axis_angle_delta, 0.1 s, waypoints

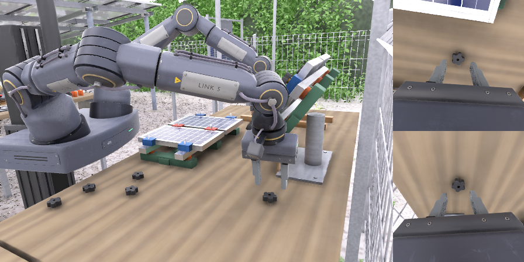R 667 -204 51, 4 25 -97, -98 17 0, 48. L 623 227 53, 0 0 -100, 22 97 0, 50. Base. Camera 671 -834 362, -26 92 -29, 97 25 -5

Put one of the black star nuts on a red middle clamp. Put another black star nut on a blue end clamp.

right position: 0.0 0.1 -1.9; rotation: 0.16 -0.18 -0.97 0.9
left position: -0.1 -0.1 -2.0; rotation: -0.01 -0.06 -1.00 0.6
base: 0.0 -0.1 0.0
